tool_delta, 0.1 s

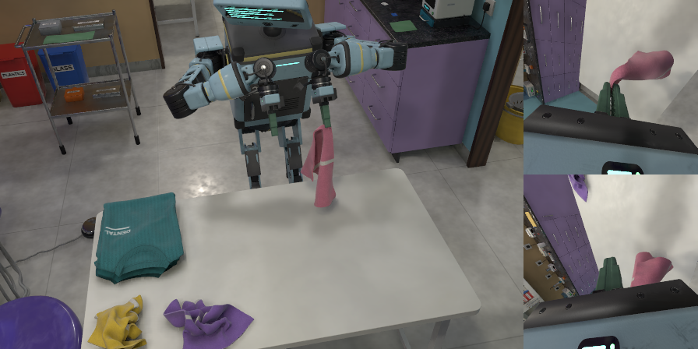R -3 984 1353, 11 82 -57, -17 58 80, 0. L 172 987 1393, 13 82 -56, -17 57 80, 4. Base. Camera 2172, -3 65 76, 100 5 0

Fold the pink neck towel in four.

R501500500 L501500500500500500496 B498521490
